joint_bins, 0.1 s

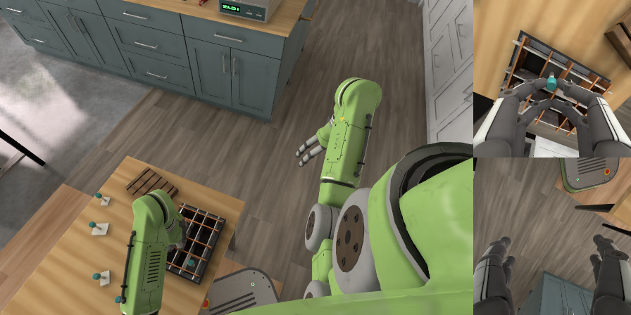R joints 36 -27 81 61 114 155 -1, 384 -414 973, 0 0 -100, 19 98 0, 126, tips 18 -74 147, 18 74 147, -18 74 147, -18 -74 147. L joints -22 -24 23 110 127 139 -45, 328 97 835, 0 0 -100, 97 -24 0, 11, tips 18 12 146, 18 -15 146, -18 -6 143, -18 5 143. Torso joints 760. Base. Camera 98 -23 1593, 51 -17 -84, -32 -95 0

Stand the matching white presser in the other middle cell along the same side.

128 128 128 128 128 128 128 255 128 128 128 128 128 128 128 128 128 128 128 128 128 128 127 128 130 126 130 0 128 133 130 128 121 132 128 124 130 128 132 130 128 128 128 128
